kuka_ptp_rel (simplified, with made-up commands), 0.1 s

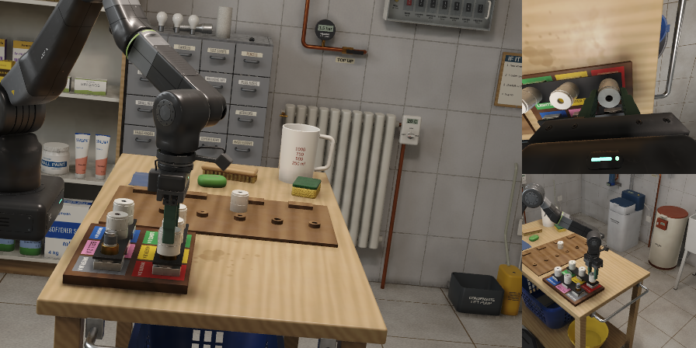R joints 43 49 67 0 63 -39, 454 -452 945, 0 0 -100, -6 -100 0, 40. Torso joints 476. Base. Camera 502 -1957 1447, 7 97 -24, 99 -4 10

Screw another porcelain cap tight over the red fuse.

PTP_REL {A1 -0.01, A2 0.01, A3 0.00, A4 -0.04, A5 -0.01, A6 11.47}
GRIP(30.6)
